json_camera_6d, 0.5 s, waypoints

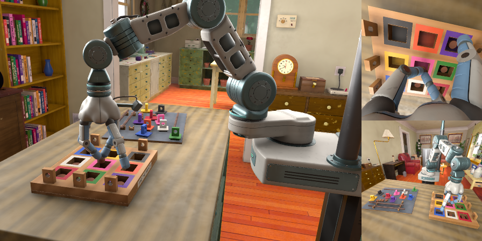R -215 86 817, -4 95 30, -70 18 -69, 0, tips 0 -7 157, 110 0 149, 0 11 157, -109 0 149. Base. Camera 396, 4 -96 -29
{"arm": {"position": [-0.215, 0.086, 0.817], "rotation": [0.713, 0.237, -0.661, -0.700, 0.182, -0.690], "gripper": 0.000, "thumb": [0.000, -0.007, 0.157], "index": [0.110, 0.000, 0.149], "middle": [0.000, 0.011, 0.157], "ring": [-0.109, 0.000, 0.149]}, "base": [0.000, 0.000, 0.000]}

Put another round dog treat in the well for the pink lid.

{"arm": {"position": [-0.214, 0.113, 0.826], "rotation": [0.713, 0.237, -0.660, -0.700, 0.182, -0.690], "gripper": 0.000, "thumb": [0.000, -0.006, 0.155], "index": [0.113, 0.000, 0.147], "middle": [0.000, 0.007, 0.155], "ring": [-0.113, 0.000, 0.147]}, "base": [0.000, 0.000, 0.001]}
